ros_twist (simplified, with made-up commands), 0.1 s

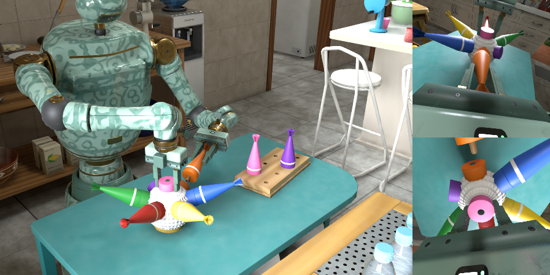R 604 -51 137, 0 0 -100, 88 47 0, 50. L 526 121 132, 42 -84 -34, -90 -44 -1, 31. Base. Camera 1556 -628 803, -72 54 -42, 60 80 0

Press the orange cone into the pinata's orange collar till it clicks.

right_twist: {linear: {x: 0.000, y: 0.000, z: 0.000}, angular: {x: 0.00, y: 0.00, z: 0.00}}
right_gripper: {position: 0.044}
left_twist: {linear: {x: 0.005, y: -0.028, z: -0.013}, angular: {x: 0.01, y: 0.00, z: -0.07}}
left_gripper: {position: 0.028}
cmd_vel: {linear: {x: 0.000, y: 0.000}, angular: {z: 0.00}}
